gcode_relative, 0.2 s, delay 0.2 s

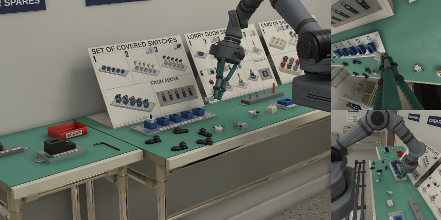R 473 177 70, -3 40 -92, 40 -84 -37, 6. Base. Camera -892 1603 601, 73 -63 -28, -66 -75 -2

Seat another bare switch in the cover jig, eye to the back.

G91 G1 X2.5 Y33.6 Z6.4 A3.0 B9.6 C-15.9 S0.0
